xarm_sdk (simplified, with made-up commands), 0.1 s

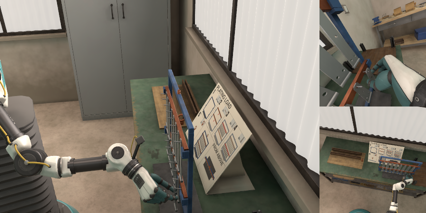R 549 -683 912, 80 -25 -54, -29 -96 1, 10, tips 15 29 125, 16 63 126, 6 43 68, -10 41 60, -22 40 54. Base. Camera 233 -1393 1681, 32 81 -49, 92 -38 -3
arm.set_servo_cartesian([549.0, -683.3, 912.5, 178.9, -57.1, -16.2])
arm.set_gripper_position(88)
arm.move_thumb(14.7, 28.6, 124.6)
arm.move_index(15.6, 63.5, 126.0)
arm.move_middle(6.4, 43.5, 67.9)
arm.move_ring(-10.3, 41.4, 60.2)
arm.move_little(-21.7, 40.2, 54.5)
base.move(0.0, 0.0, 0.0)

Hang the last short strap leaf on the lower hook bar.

arm.set_servo_cartesian([556.3, -685.0, 910.1, 178.9, -57.2, -16.2])
arm.set_gripper_position(0)
arm.move_thumb(15.2, 33.5, 123.6)
arm.move_index(15.8, 58.5, 124.6)
arm.move_middle(6.4, 43.5, 67.7)
arm.move_ring(-10.5, 41.6, 60.0)
arm.move_little(-21.3, 40.2, 54.4)
